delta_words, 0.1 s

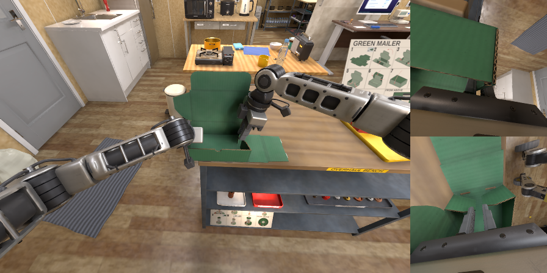R 130 392 396, -18 98 2, -1 2 -100, 18. L -59 421 413, 2 74 68, -100 1 3, 9. Base. Head 0 46. Camera 1302, 0 71 70, 100 0 0

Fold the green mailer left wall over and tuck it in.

R right 3 down 9 near 1 tipnear 1 tipright 1 open 2 L left 2 down 13 away 1 tipnear 1 ccw 1 tipleft 1 close 2 B500500500
